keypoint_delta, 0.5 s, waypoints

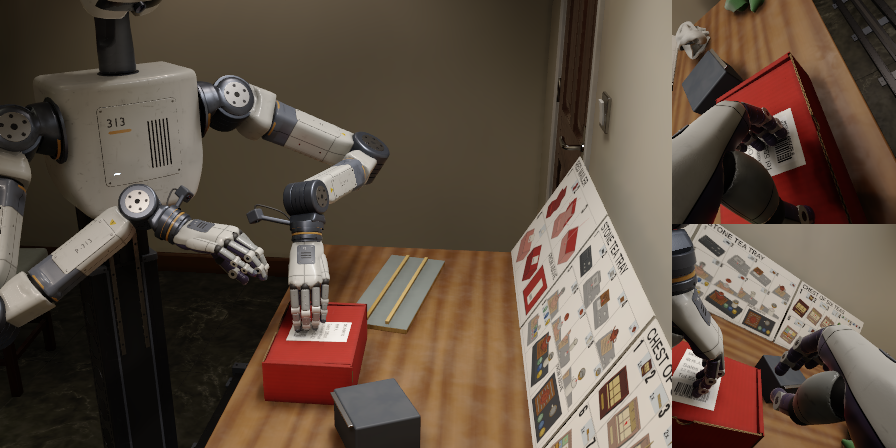R -176 570 1261, 46 89 -6, 83 -45 -34, 23, tips 15 44 123, 22 72 125, 4 91 125, -12 101 121, -28 100 105. L -84 688 1353, -1 99 12, -3 -12 99, 75, tips 15 -1 124, 21 -92 126, 4 -91 125, -13 -93 122, -28 -94 107. Base. Camera 786, -1 35 94, 100 2 0

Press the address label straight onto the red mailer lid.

R498493496502500499502499501t500500500r500500500l500500500 L549504492499497509499502501t500500500m502498501r500500500l500500500 B500500500
